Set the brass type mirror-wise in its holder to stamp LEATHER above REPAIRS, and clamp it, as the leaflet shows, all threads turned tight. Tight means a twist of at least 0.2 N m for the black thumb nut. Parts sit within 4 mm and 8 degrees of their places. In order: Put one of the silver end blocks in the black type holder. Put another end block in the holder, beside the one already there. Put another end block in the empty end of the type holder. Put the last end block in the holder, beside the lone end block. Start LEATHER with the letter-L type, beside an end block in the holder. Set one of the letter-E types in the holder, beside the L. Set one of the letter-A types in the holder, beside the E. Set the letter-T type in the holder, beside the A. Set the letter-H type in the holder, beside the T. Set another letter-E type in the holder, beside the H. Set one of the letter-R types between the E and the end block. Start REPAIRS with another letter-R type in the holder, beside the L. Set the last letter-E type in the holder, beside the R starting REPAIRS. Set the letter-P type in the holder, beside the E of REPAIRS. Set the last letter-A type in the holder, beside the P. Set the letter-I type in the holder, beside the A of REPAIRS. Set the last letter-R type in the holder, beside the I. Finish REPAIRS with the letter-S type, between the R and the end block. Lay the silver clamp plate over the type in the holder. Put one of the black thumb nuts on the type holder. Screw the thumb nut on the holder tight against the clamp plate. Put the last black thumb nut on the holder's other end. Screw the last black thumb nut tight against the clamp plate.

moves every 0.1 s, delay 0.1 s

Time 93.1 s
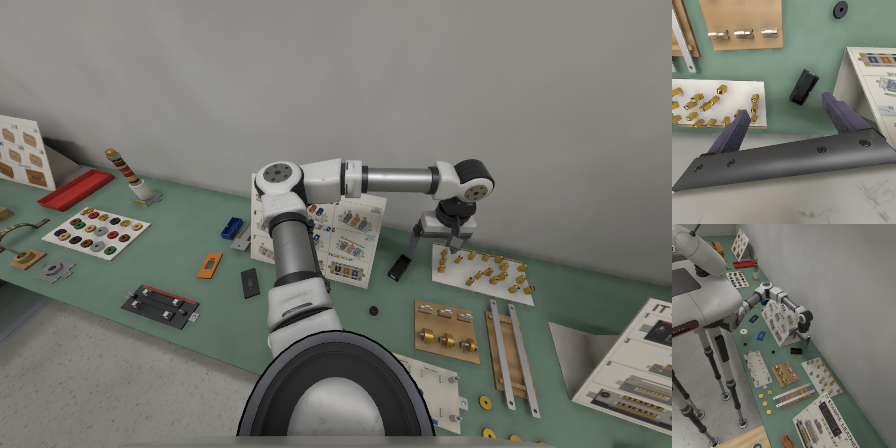C550 R570629337500600500400500503100e476574333 E500549

R565506507501509500500e565507508
R565508508500509500500
R565509508500508499500
R563511508501507499500
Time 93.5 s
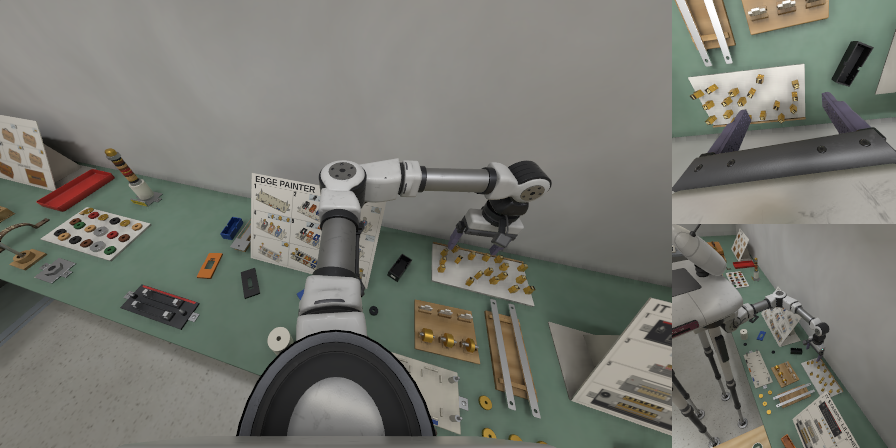C550 R598632340499600499401499517100e505575337 E500549

R558513508501506499500
R540519506501505499500
R520522504501503499500
R507515504
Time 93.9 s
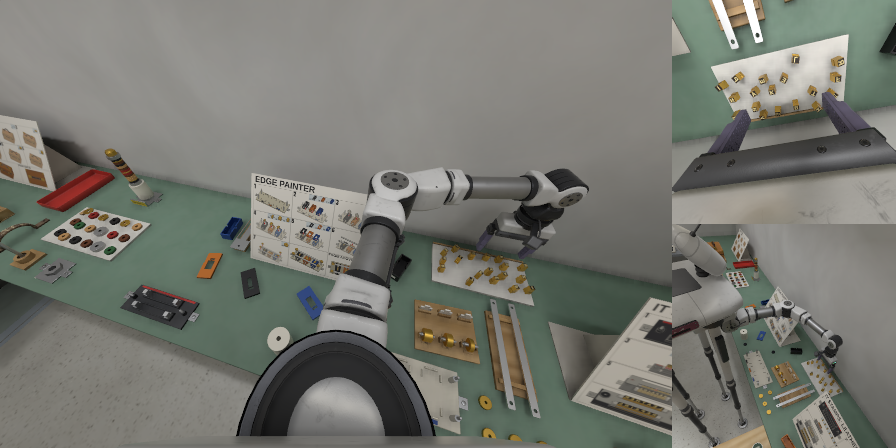C550 R620638343500600500403500525100e529578333 E500549

hold
hold
hold
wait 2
R499500500
